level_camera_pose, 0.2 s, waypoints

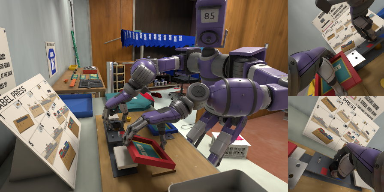R -103 298 593, 0 100 0, -99 0 -12, 26, tips 12 23 124, 24 63 125, 5 65 125, -10 43 56. L 9 285 442, -33 92 -21, 89 38 25, 96, tips 16 20 119, 21 -110 122, 4 -109 125, -12 -109 120. Base. Camera 390, 1 29 96, 100 -3 0
R474574398500600500401500488026t500500500i500500500m500500500r500500500 L502571361467592479589538525096t500500500i500500500m500500500r500500500 B500500500

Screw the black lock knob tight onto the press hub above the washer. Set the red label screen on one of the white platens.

R474574398500600500400500492012t508529491i499489496m500486494r500501500 L502571361468592479590537525096t496485503i500516504m500515502r500507502
